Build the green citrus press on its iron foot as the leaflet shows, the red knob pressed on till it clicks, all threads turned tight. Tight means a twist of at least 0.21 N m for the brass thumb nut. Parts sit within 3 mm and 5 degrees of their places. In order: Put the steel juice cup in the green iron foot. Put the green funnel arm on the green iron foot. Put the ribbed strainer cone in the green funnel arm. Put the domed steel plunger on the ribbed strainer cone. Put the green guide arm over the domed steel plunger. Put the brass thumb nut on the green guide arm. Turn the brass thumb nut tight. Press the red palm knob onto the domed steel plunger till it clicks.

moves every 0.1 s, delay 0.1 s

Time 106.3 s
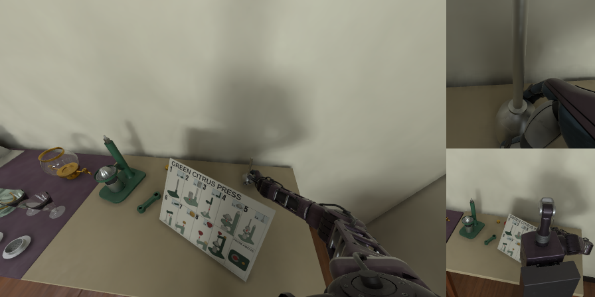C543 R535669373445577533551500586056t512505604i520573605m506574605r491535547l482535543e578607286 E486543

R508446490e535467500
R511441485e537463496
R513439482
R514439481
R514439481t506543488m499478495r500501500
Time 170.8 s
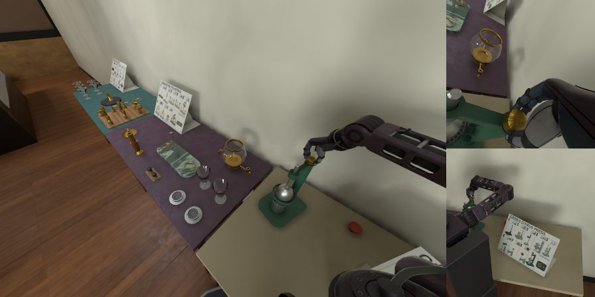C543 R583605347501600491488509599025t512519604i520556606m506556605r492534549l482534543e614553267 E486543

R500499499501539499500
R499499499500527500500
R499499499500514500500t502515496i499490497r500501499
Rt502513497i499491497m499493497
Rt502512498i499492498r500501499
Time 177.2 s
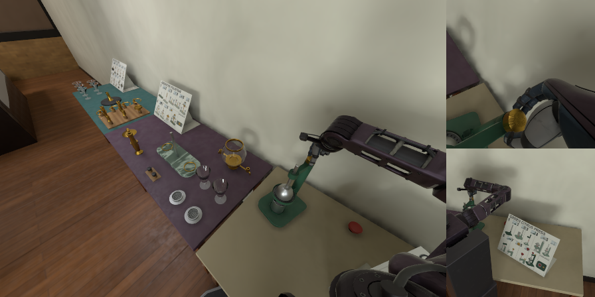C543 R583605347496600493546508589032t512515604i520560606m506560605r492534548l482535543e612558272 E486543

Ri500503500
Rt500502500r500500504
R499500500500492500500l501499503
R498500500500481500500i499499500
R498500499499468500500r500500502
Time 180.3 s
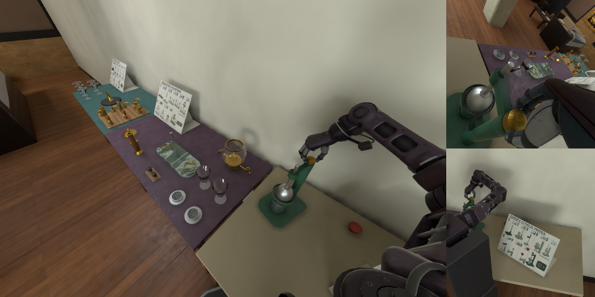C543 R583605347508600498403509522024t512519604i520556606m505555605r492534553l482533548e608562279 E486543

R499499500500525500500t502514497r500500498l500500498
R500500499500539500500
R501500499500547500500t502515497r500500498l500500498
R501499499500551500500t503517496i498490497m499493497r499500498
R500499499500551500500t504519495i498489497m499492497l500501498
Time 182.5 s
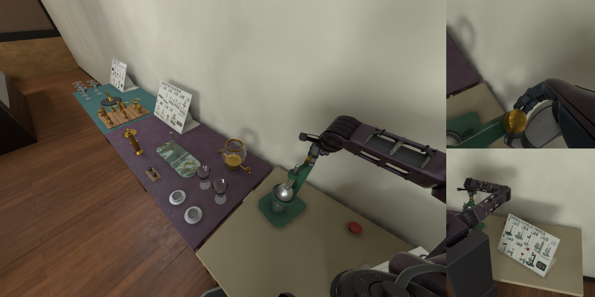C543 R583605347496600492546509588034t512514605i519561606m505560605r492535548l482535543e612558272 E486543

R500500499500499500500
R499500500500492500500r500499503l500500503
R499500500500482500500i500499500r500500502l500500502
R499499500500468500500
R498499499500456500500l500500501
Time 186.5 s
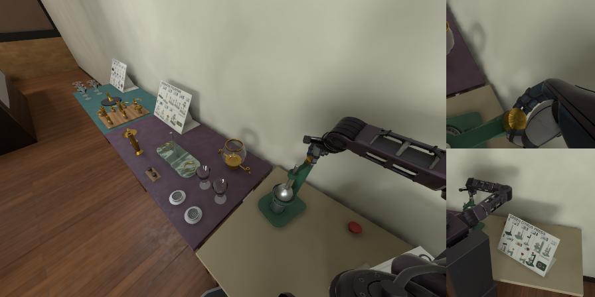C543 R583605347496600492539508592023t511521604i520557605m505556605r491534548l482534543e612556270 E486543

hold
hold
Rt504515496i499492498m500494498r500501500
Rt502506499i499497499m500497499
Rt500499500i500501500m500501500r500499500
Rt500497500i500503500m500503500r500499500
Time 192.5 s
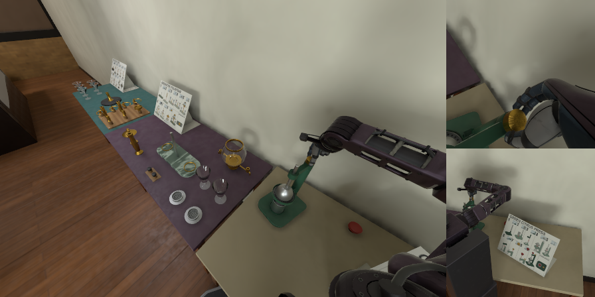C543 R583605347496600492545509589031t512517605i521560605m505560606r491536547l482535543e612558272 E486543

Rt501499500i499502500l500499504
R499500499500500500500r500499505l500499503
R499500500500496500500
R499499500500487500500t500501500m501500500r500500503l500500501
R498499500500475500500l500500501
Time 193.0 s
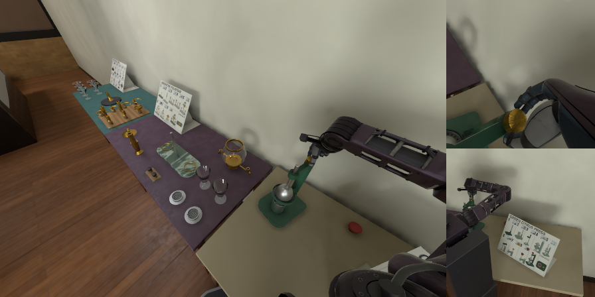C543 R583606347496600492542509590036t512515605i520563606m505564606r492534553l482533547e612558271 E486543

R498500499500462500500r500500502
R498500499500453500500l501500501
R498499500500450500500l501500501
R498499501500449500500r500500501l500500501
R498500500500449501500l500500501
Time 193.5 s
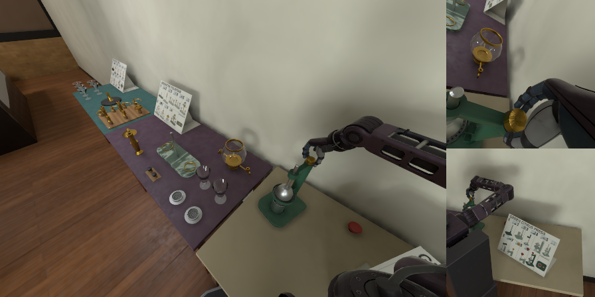C543 R583606347503600491471510595035t512516605i520563606m506564606r492534555l482533548e614553267 E486543

R498500500500449501500l500500501
R498499500501449500500
R497499499501452500500l501500501e489518525
R497499499500461500500
R498499499500473500500
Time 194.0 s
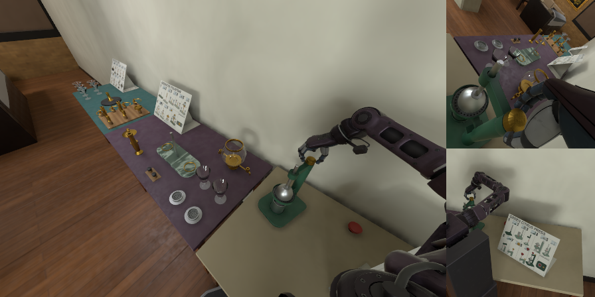C543 R583606347508600497409508540035t512516605i520563606m506564606r492534555l482533550e610560275 E486543

R498500499500486500500
R499500499
hold
hold
Rt500504500i500496500m500496500
Rt500506500i500494500m500494500
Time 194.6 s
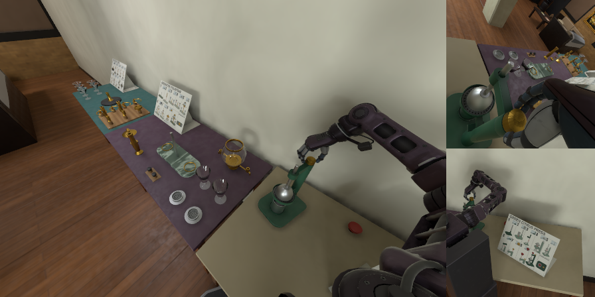C543 R583606347508600498403508523035t512515605i520563606m506563606r492534555l482533550e608563280 E486543

Rt500501500i500494500
Ri500499500m500494500
Rm500494500
Rm500494500
Rt501506499i500497499m500498499
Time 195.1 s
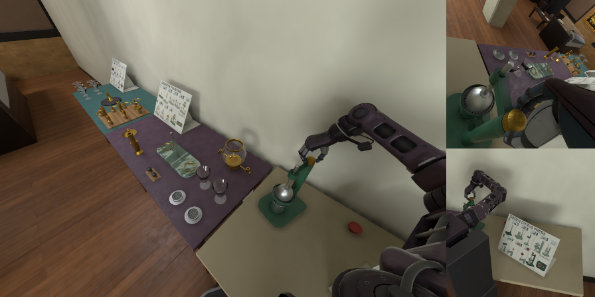C543 R583606347508600498403508523029t512516605i520558606m506555606r492534555l482533550e608563279 E486543

Rt501514497i499493498m499496497r500500498l500500499
Rt502520495i499491498m499493496l500500498
Rt502520495i499491498m499491496r500500497
R498499499500501499500t501514497i499494499m500493498l501500498
R499499500500508499500t501513497m500494498r500500498l501500498
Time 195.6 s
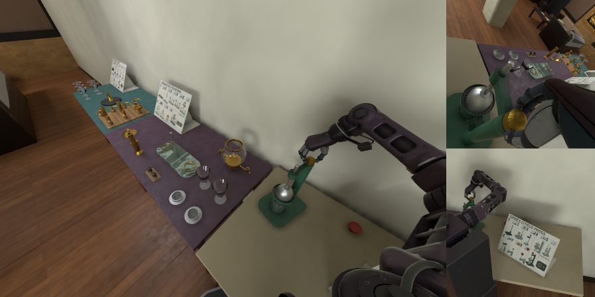C543 R583606347508600498403508523025t512518604i520556605m505555605r492534553l482533548e608563280 E486543

R499499500500518500500r500500498
R500499500500532500500r500500498l500500498
R500500500500544500500
R500500500500549500500t501515497r500500498l500500498
R500499499500550500500t501517496i499493498m500493497r500500498
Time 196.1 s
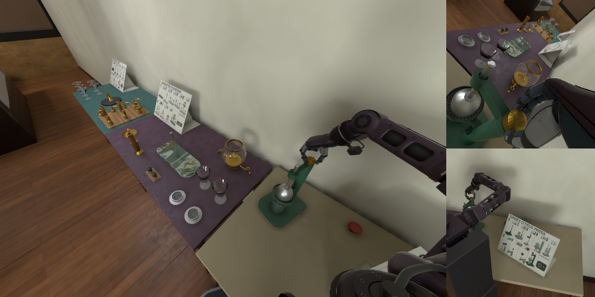C543 R583606347506600494427509567025t512518604i520556605m505555605r492534550l482533545e612559272 E486543

R500500499500551500500t502518496i499492498m500492497l500501498
R500500499500552500500t503518495m499491496r500501498
R500500499500552500500
R500500499500551499500l500501499
R500499499500544499500
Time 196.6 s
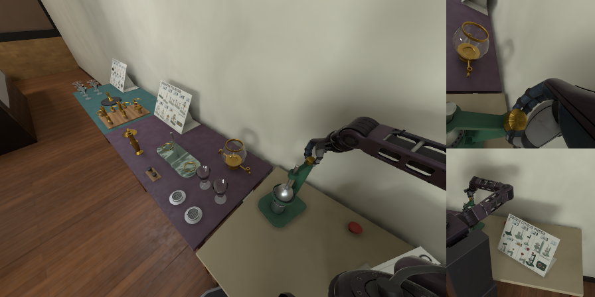C543 R583606347499600491506509599025t511519604i520556605m505556605r492535548l482534543e614554267 E486543

R500499499500534500500
R499499499500520500500i499491498r499501500
Rt503516496i499492497m500491497
Rt502512497i499494498m500493498
Rr500501499
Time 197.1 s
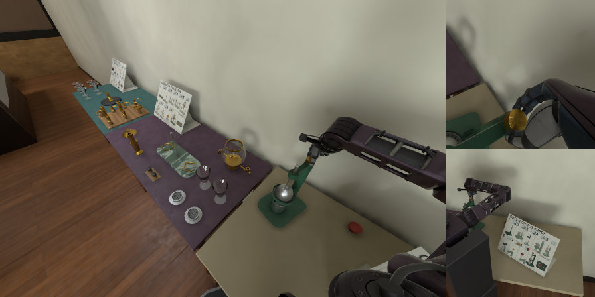C543 R583606347496600493545508589025t512519604i520556605m505556605r491535547l482535542e612558271 E486543

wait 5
Rt502508499i499496499m500496499
Rt500501500i500499500m500499500
Rt500498500i500502500m500502500
Rt500496500i500504500m500504500
Ri500504500m500504500
Rt500498500
Rt501500500i500502500m500503500r500500501l500500502
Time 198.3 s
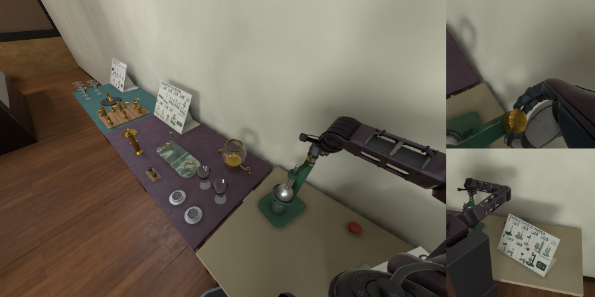C543 R583606347496600492545509589033t512515604i520560605m505560605r491536547l482535542e612558272 E486543

Rt501501500i500502500m500503500r500498505l500499502
R499499499500497500500r500499504l501498505
R499499499500488500500r500499506l500499503
R498500500500475500500l501498503
R498500500500462500500r500499504l501499502
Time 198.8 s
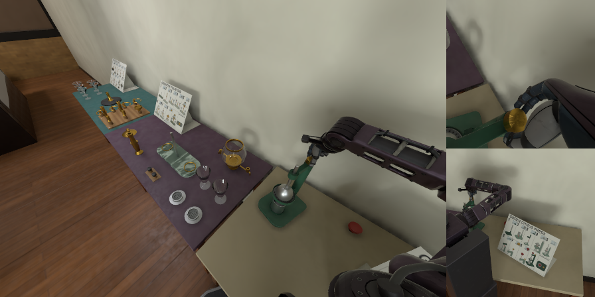C543 R583606346497600492535509593035t512515604i520563605m505563605r492534553l482533547e612557270 E486543

R498499500500453500500r500500502l501499502
R498499500500450500500r500500501
R498499500501449500500
R498499500501449501500l500501501
R498499500501448500500
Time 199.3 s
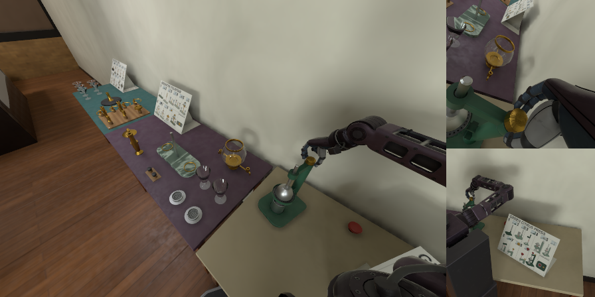C543 R583606346504600492454509588035t512515604i520563605m505563605r492534555l483532549e614554267 E486543

R497499500500449500500
R497499500500452500500e489518526
R497500499500461500500
R498499499500473500500
R498500499500487500500
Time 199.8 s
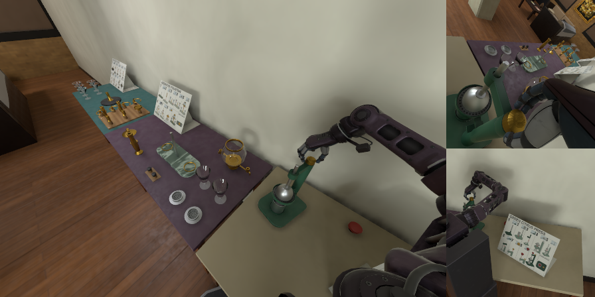C543 R582606346508600498405508530036t512515604i520563605m505563605r492534555l482533550e609561277 E486543

hold
hold
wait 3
R500500499
hold
hold
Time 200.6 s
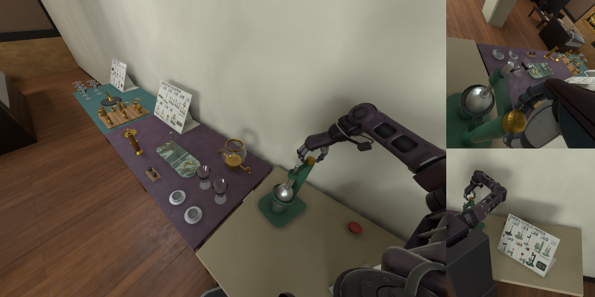C543 R582606347508600498403508523036t512515604i520563605m505563605r492534555l482533550e608562279 E486543

hold
Rt500505500i500495500m500495500
hold
Rt500505500i500495500m500495500
Rt500499500i499500500m500495500
Ri500501500m500495500
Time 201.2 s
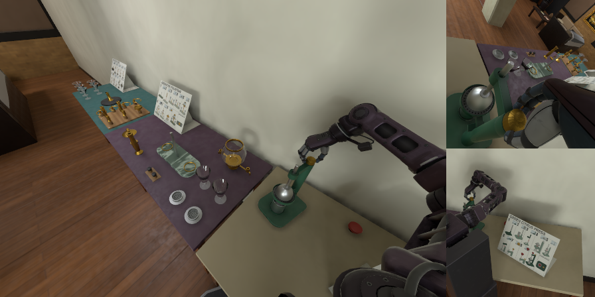C543 R583606347508600498403508523030t512517605i520560606m505558605r492534555l482533550e608562279 E486543

Rm500495500
Rt500503499i500498499m500499499
Rt501509498i500495499m500497498r500500499l500500499
Rt501513498i499494499m500495498r500500497l500500498
Rt501511498m500494498
R498499500500503499500t501511498i500496499m500493497l501500498
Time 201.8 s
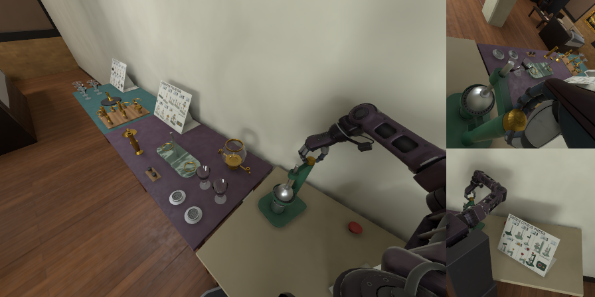C543 R583606347508600498403508523026t512518604i520557605m505556605r492534554l482533549e608562279 E486543

R498499500500513499500t501513497i500495499m500493497r500500498l501501498
R499499500500525500500r500500498
R500499500500538500500t502514497r500500498l500500498
R500499500500547500500r500500498l500500498
R500499499500551500500t502515497i499495499m500493498r500500498
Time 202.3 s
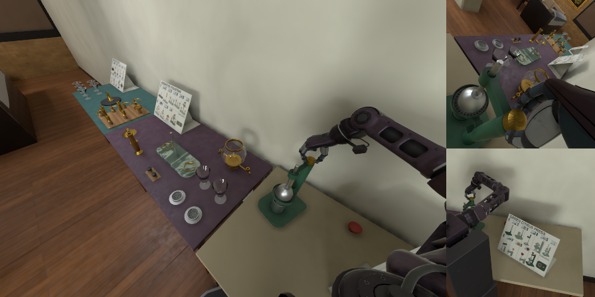C543 R583606347508600495415509553024t512519604i520556605m505555605r492534551l483534546e611559274 E486543

R499500499500551500500t502516496i499494498m500492497r500500498l500500498
R499500499500550500500t503516496i499493498m500491497r500501498l500501499
R499500499501551500500l500501499
R499500499500551500500
R499500499500548500500
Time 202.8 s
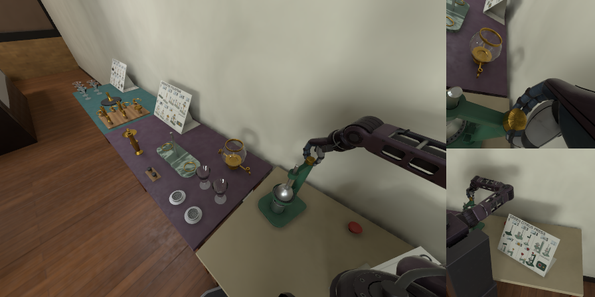C543 R583606347501600491488509599024t511519604i520556605m505555605r492535548l482534544e613554267 E486543

R499500499500539500500
R499499499500527500500t504516496r500501499l500501499
R498499500500514500500
hold
hold
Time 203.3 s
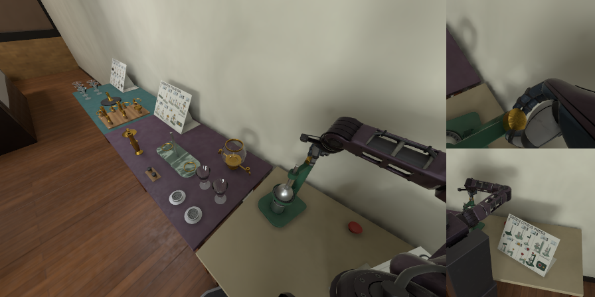C543 R583606346496600493545508589024t512519604i520556605m505555605r492536547l482535543e612558271 E486543

Rt503514497i499494499m499492498
Rt501506499i499498499m500497499
Rt500499500i500501500m500501500
Rt500497500i500503500m501503500
Rt500496500i500504500m500505500
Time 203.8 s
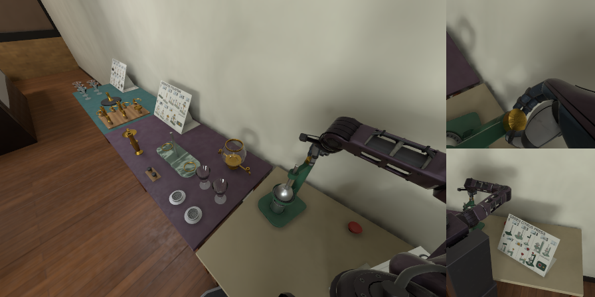C543 R583606347496600493546508589027t511518604i520557605m505556605r492536547l482536542e612558272 E486543

hold
hold
R500500499t501500500i500502500m500503500r500500503l500499503
Rr500499503
R499500499499492499500r500498506l500499504
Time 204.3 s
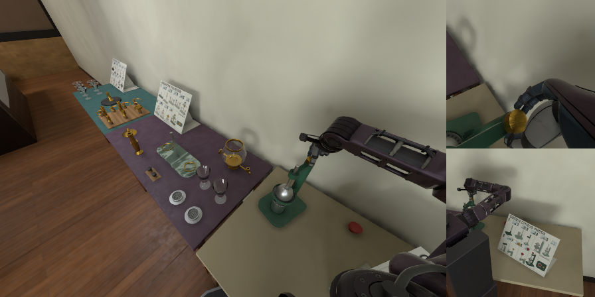C543 R583606347496600493546508589035t511515604i520562605m505562605r492536548l482535544e612558272 E486543

R499500500500481499500r500500503l501498503
R498500500500468500500t501500500r500500503l501498503
R498500499500457501500r500499502l501499502
R498499499500451500500r500499503
R498499500500449500500i500501500l500500501
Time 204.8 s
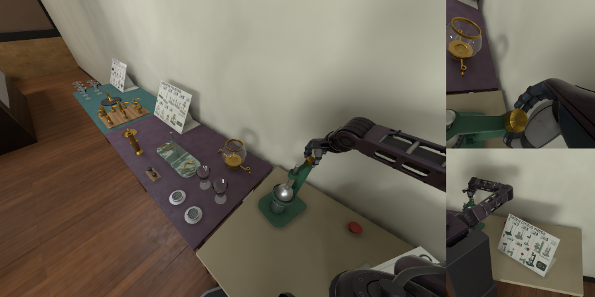C543 R583606346500600491497509600035t513515604i520562605m505563605r492534554l482533548e613554268 E486543

R498499501500449500500l500500501
R498499501500448501500l500500501
R498499500501448501500
R497499499501448500500
R497500499500456500500
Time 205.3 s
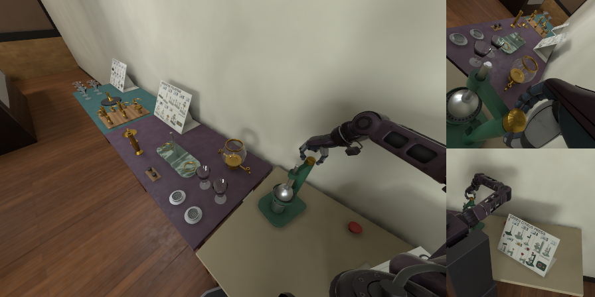C543 R583606347507600495420509559036t513515604i520563605m505563605r492534555l482533550e612557271 E486543

R497500499500467500500e489511522
R498500499500481500500
hold
hold
R499499499500500499500
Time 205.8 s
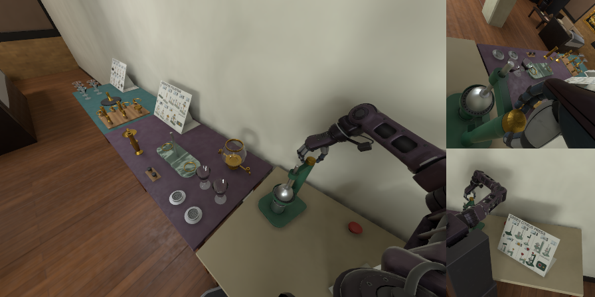C543 R583606347508600498403508523036t513515604i520563605m505563605r492534556l482533550e608563279 E486543

hold
hold
Rt500505500i500496500m500495500
hold
Ri500496500m500495500
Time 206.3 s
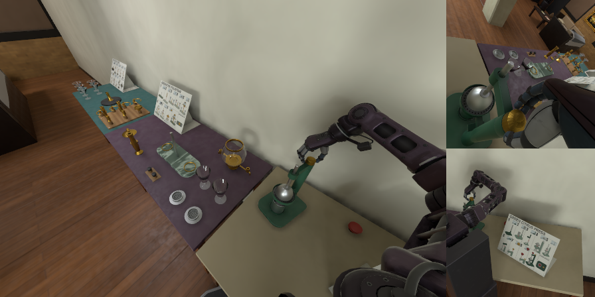C543 R583606347508600498403509523032t513517604i520561605m505561605r492534556l482533550e608563279 E486543

R499500499t500499500i500496501m500495500
Rm500495500
Ri500496500m500495500
Ri500494500m500500499
Ri500494500
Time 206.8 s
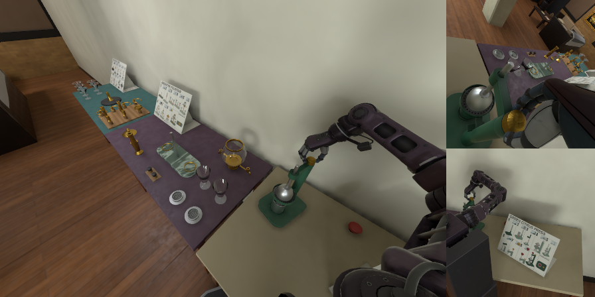C543 R583606347508600498403509523028t512515605i520556606m505555606r492534556l482533550e608563279 E486543

Rt500504499i500499499m500497499
Rt501511498i499496498m500494499r500500499l500500499
Rt501518496i499493497m500491497r500500497l500500498
Rt502519495i498490497m500491496
R500500499500503500500t502518496m500490496l501500498
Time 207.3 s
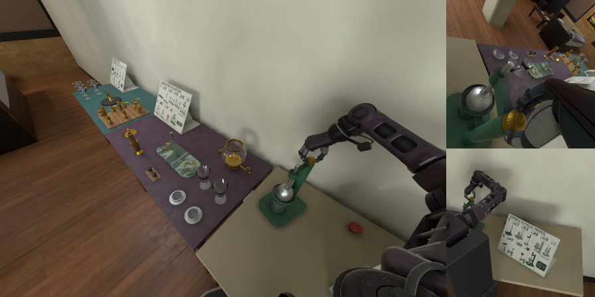C543 R583606347508600498403508523025t512518604i520555605m505554605r492534554l482533548e608563279 E486543

R500500499500513500500r500500498l501501498
R500500499500525499500r500500498
R501500500500538499500r500500498l500500498
R501500500500547500500r500500498l500500498
R501500499500551500500
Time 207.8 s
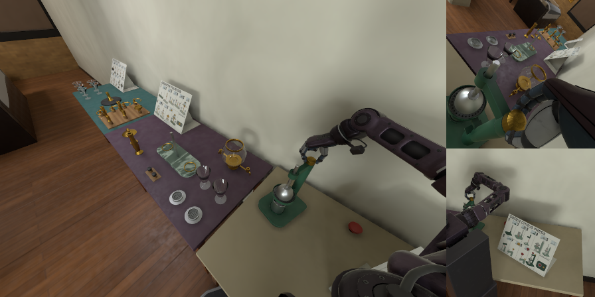C543 R583606347508600495420509560024t512518604i520555605m506555605r492534551l483533546e611559274 E486543

R501500498500552500500r499500498l500501498
R500500498500552500500
R500500498500552500500
R500500498500551500500t504517496m499489496r500501499l500501499
R499500498501548500500
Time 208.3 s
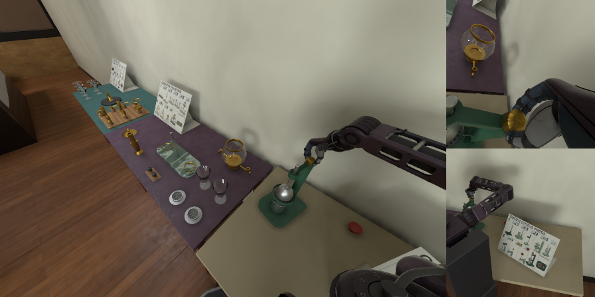C543 R583606347500600491498509600024t511518604i520555605m506555605r491534548l482534543e614554267 E486543

R499500498501539500500
R499500498500527500500
R498500498500514500500r500501499
hold
hold
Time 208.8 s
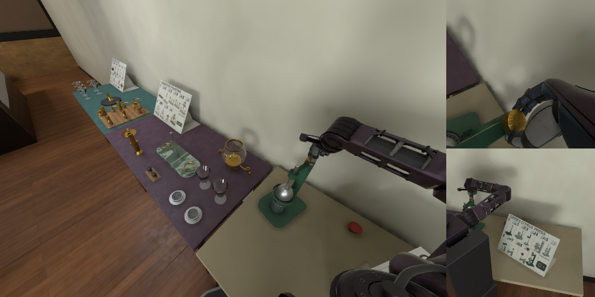C543 R584606347496600493546508588024t512518604i520555605m505555605r492535547l482535543e612558271 E486543

Rt503515497i499492498m499491497r500501500
Rt501506499i500497499m500496499
Rt500499500i500501500m500501500r500499500
Rt500497500i500502500m500503500r500499500
Rt500495500i499504500m500505500
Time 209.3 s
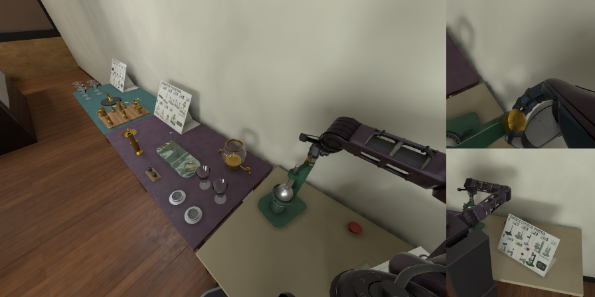C543 R584606347496600493546508588027t512517604i520557605m505556605r492535547l482535543e612558272 E486543

Ri500507500m500508500r500500503l500499503
Rt501499500m500508500r500499503
Rt501501500i500503500m500504500r500499506l500498505
R499499500500499500500m501500500l500499503
R499499500500492500500m500499500l500500502
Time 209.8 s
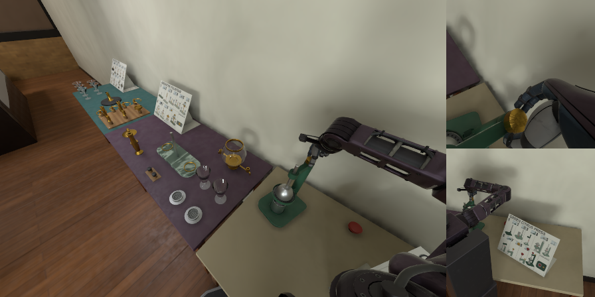C543 R583606347496600493546508589037t512515604i520564606m505565605r492534552l482533547e612558272 E486543

R499499500500482500500t500501500m500499500r500500502l500500501
R498500499499468500500l500500501
R498500499499456500500l500500501
R498499500500450500500r500500501l501500502
R498499500501449501500
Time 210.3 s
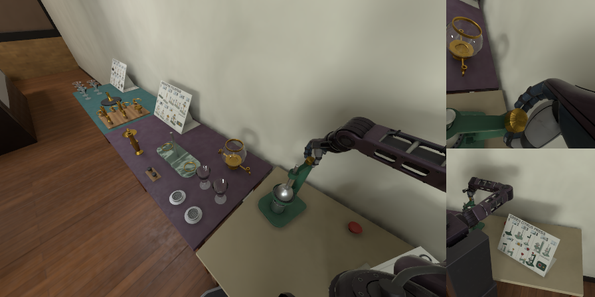C543 R583606347501600490497510599036t512515604i520563606m505563605r492534555l482533549e613554268 E486543

R498499500501450501500
R498499500501449500500
R498499500500448500500
R497500500500449500500
R497500500500457500500
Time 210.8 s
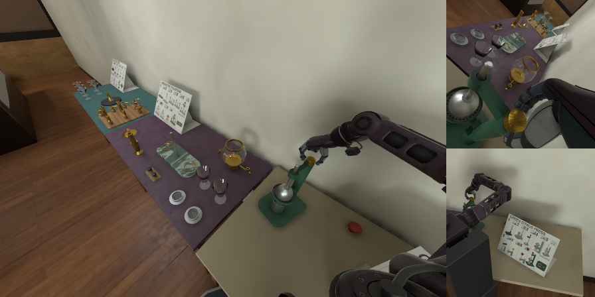C543 R583606347507600494420509559036t512516604i520563606m505563605r492534556l482533550e612557271 E486543

R498500499500467500500e489511522
R498499499500480500500
hold
hold
hold
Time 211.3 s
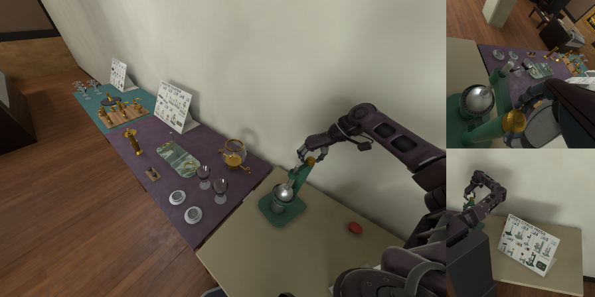C543 R583606347508600498403508523036t512515604i520563606m505563605r492534556l482533550e608563280 E486543

R499500499
Rt500505500i500494500m500495500
hold
Rt500499500i500494500m500495500
Ri500499500m500495500
Rt500499500m500495500
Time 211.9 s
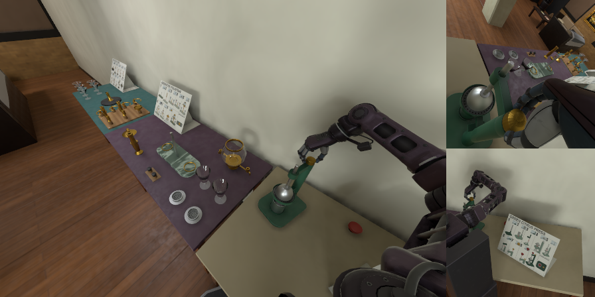C543 R583606347508600498403508523030t512516604i520559606m505558605r492534556l482533550e608563279 E486543

Rm500495500
Rt500503500i500497500m500499500
Rt501508499i500495499m500497498r500500499l500500499
Rt501512498i500493498m500495497r500500497l500500498
Rt501513498i499492498m500494498
R500499499500503500500t501514497i499491498m499494498l500500498
R500499499500513500500t500515496i499491497m499493497r500500498l501500498
R500500499500525499500t501517496i499490498m499491497r500500498
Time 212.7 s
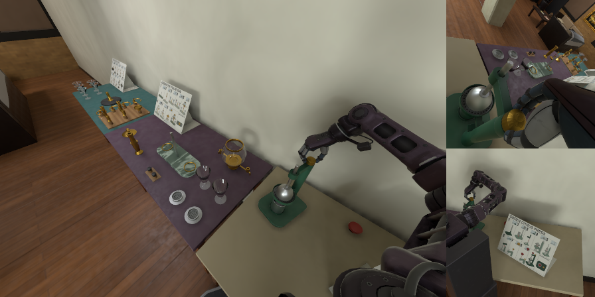C543 R583606347508600498403508525026t513518604i519557606m506555605r492534553l482533548e608563279 E486543

R500500499500538499500i499492498r500500498l500500498
R500499499500547500500r500500498l500500498
R500499499500551500500m500491496r500500498
R500500499500551500500
R500499498501551500500t506515497r500501498l500501498
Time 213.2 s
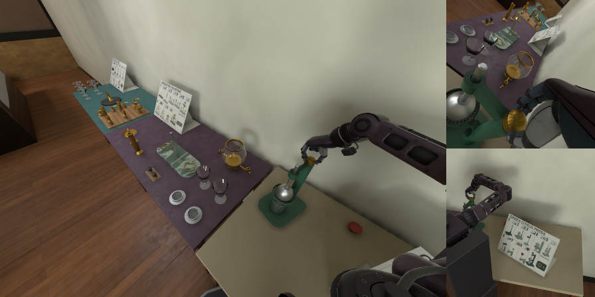C543 R583606347505600492439509579024t509519604i520556605m505555606r492533550l482533545e613556269 E486543

R499499498501551500500
R499499498500552500500
R499499498500548500500
R498499499500539499500t508514496i499491497r499501499l500501499
R498499499500527499500
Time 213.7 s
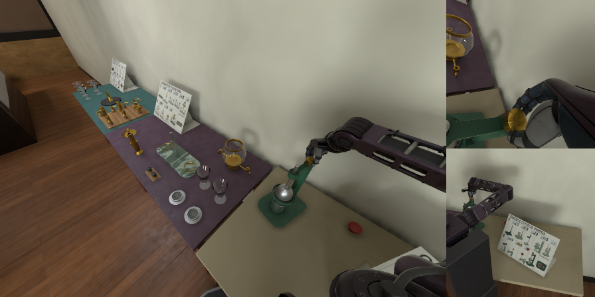C543 R583606347497600491522509597024t508520604i520556605m505556605r492534548l482534543e613555268 E486543

R497499499500514500500
Rt511514496m500490496r500501500
hold
hold
Rt507509499i498495499m500494498
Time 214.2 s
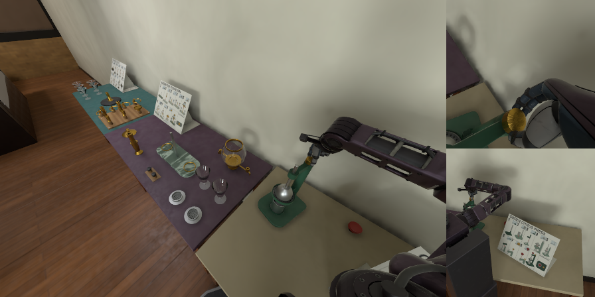C543 R584606346496600492546509589023t508520603i521555605m505555605r492536547l482535543e611558271 E486543

Rt501501500i500499500m500499500
Rt500498500i500502500m500502500
Rt500496500i500503500m500504500
Rt500495500i500504500m500505500
hold
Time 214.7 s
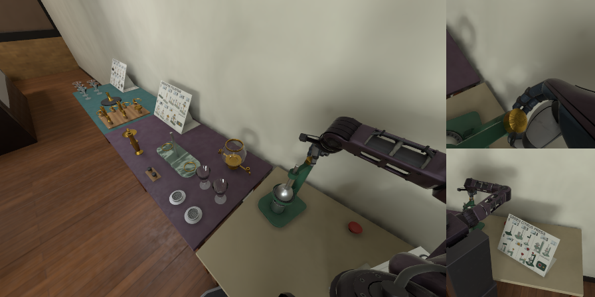C543 R583606346496600492546509589029t508517604i521558605m505559605r492536547l482535543e612558272 E486543

Rt501499500i500503500m500503500r500499501l500500501
Rt503500501i499503500m500502500r500498503l500499503
R499499500501501499500t504501501r500499506l500498505
R499499499503504498500r500499505l500499503
R498500498504506497500t502500500r500500502
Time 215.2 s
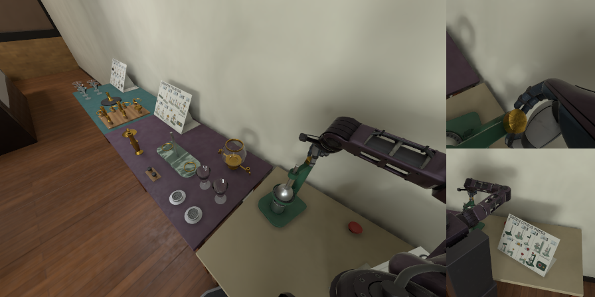C543 R583606347496600493547508588035t511515604i520563605m505563605r492534552l482534546e612558272 E486543

R498500498505507497500r500500502l500500501
R498500499505506497500t501500500
Rl500500501
Rr500500502l500500501
Rl501499502
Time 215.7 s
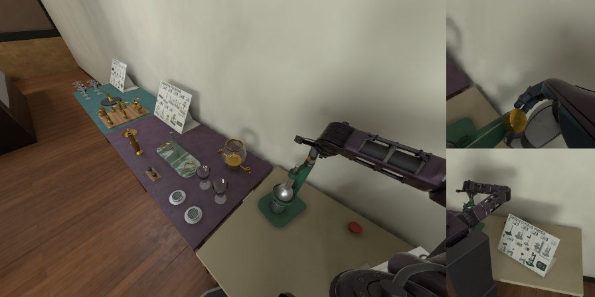C543 R583606346500600500555500584035t512516604i520563605m505563605r492534555l481533548e612559272 E486543

Rr500500501
Rt500504500i500496500m500496500
Rt500505500i500495500m500495500
Rt500505500i500495500m500495500
Rt500499500i500495500m500495500
Rt500499500i500495500m500495500
Rt500504499i500498499m500498499
